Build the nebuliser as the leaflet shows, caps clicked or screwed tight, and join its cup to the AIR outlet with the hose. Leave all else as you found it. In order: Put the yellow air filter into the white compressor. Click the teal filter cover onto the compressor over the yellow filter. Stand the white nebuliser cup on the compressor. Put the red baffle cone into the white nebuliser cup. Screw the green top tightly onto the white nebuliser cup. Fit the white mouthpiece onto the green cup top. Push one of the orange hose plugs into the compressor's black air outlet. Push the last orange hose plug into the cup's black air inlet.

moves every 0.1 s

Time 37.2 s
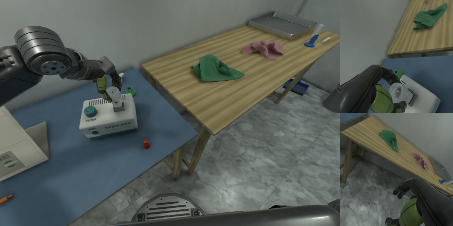C552 R667581291499600500465500594054t515512624i524581625m507581625r490540566l479539560e626529218 L452582334500600499480500402037t516480624i524427626m506428625r490457556l478458551e381558278

hold
L499502500
L499504500501500500500t500488498
L499507500
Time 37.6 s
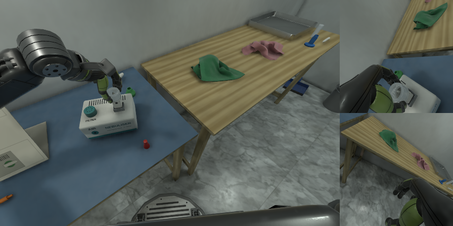C552 R667581291499600500465500594054t515512624i524581625m507581625r490540566l479539560e626529218 L452583334500600500480500402037t516480624i524427626m506428625r490457556l478458551e381559278

L499508500
L499508500
L499507500
L499504500
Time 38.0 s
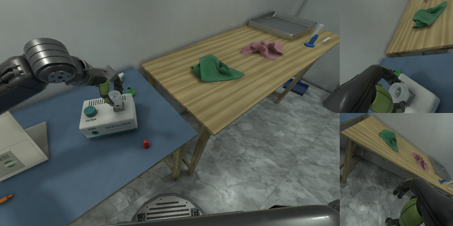C552 R667581291499600500465500594054t515512624i524581625m507581625r490540566l479539560e626529218 L452587334500600500480500402037t516480624i524427626m506428625r490457556l478458551e380561277

hold
L499500500
Lt500489499
R495499501500499500500t500506500i500495500m500495500 Lt500492499i500505499m500504499
R478501507500494500500 L499499500t500497500i500502500m500501500
